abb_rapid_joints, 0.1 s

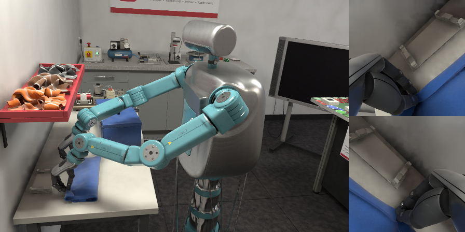R joints 65 15 -71 56 39 -60 46, 626 -127 36, -10 0 -99, 99 -1 -10, 0, tips 14 40 124, 21 45 124, 5 49 125. L joints 55 2 -47 53 18 -67 37, 618 75 36, -11 0 -99, -99 1 11, 0, tips 15 -40 123, 21 -54 125, 4 -52 124. Torso joints 388. Base. Camera 441 1133 768, -21 -91 -37, -98 20 6
T_ROB_R: MoveAbsJ [65.0,14.7,-71.1,55.8,38.9,-59.5,46.1], vmax, fine, tool0;
T_ROB_R: g_MoveTo 0.0;
T_ROB_R: Set_thumb [13.8,40.5,124.4];
T_ROB_R: Set_index [21.4,44.5,123.5];
T_ROB_R: Set_middle [4.6,49.0,125.3];
T_ROB_L: MoveAbsJ [55.5,2.5,-46.9,53.0,18.2,-66.6,36.9], vmax, fine, tool0;
T_ROB_L: g_MoveTo 0.0;
T_ROB_L: Set_thumb [15.5,-39.8,123.4];
T_ROB_L: Set_index [20.7,-53.9,125.2];
T_ROB_L: Set_middle [4.4,-52.0,123.9];
Set_torso [387.6];
Set_base [0.0,0.0,0.0];

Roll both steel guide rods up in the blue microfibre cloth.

T_ROB_R: MoveAbsJ [65.4,13.4,-70.9,52.6,39.3,-58.3,44.7], vmax, fine, tool0;
T_ROB_R: g_MoveTo 0.3;
T_ROB_R: Set_thumb [17.3,60.1,116.3];
T_ROB_R: Set_index [19.3,34.8,118.5];
T_ROB_R: Set_middle [4.9,42.6,122.0];
T_ROB_L: MoveAbsJ [56.6,1.5,-46.8,49.8,18.5,-65.0,36.1], vmax, fine, tool0;
T_ROB_L: Set_thumb [17.2,-56.9,116.4];
T_ROB_L: Set_index [20.4,-42.6,120.9];
T_ROB_L: Set_middle [4.9,-48.9,122.6];
Set_base [0.1,0.0,0.0];
